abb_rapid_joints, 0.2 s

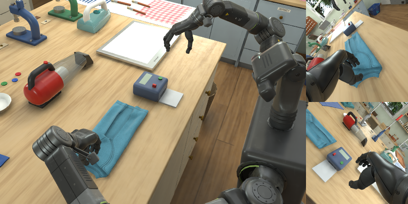R joints 149 67 -106 106 -78 78 -158, 481 -301 1072, 0 0 -100, 95 31 0, 65, tips 15 7 124, 21 87 126, 4 87 125, -12 88 122, -28 90 109. L joints 104 51 -84 77 127 -78 -62, 552 227 922, 0 -10 -100, -5 99 -10, 31, tips 15 -23 124, 21 -69 125, 4 -70 125, -12 -71 122, -27 -72 109. Torso joints 170. Camera 185 659 1649, 28 -70 -66, -90 -43 7
T_ROB_R: MoveAbsJ [148.7,66.7,-106.2,105.6,-77.9,77.8,-157.7], vmax, fine, tool0;
T_ROB_R: g_MoveTo 65.5;
T_ROB_R: Set_thumb [15.3,6.7,124.3];
T_ROB_R: Set_index [21.0,87.3,125.5];
T_ROB_R: Set_middle [3.7,87.0,125.2];
T_ROB_R: Set_ring [-12.5,87.9,121.9];
T_ROB_R: Set_little [-27.9,89.8,109.0];
T_ROB_L: MoveAbsJ [104.2,50.9,-83.6,76.9,127.4,-78.5,-61.7], vmax, fine, tool0;
T_ROB_L: g_MoveTo 31.1;
T_ROB_L: Set_thumb [14.9,-23.5,124.2];
T_ROB_L: Set_index [21.0,-69.3,125.5];
T_ROB_L: Set_middle [3.8,-69.9,125.5];
T_ROB_L: Set_ring [-12.5,-70.7,121.7];
T_ROB_L: Set_little [-27.4,-72.4,109.3];
Set_torso [170.4];

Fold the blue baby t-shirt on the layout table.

T_ROB_R: Set_thumb [15.3,6.6,124.3];
T_ROB_R: Set_index [21.0,87.5,125.5];
T_ROB_R: Set_middle [3.8,87.1,125.2];
T_ROB_R: Set_ring [-12.4,88.1,121.9];
T_ROB_R: Set_little [-27.8,89.8,109.1];
T_ROB_L: MoveAbsJ [103.1,51.1,-83.5,77.4,127.1,-77.6,-62.1], vmax, fine, tool0;
T_ROB_L: g_MoveTo 30.9;
T_ROB_L: Set_thumb [15.1,-23.3,124.3];
T_ROB_L: Set_index [21.0,-69.5,125.5];
T_ROB_L: Set_middle [4.6,-69.7,125.2];
T_ROB_L: Set_ring [-12.5,-71.2,121.7];
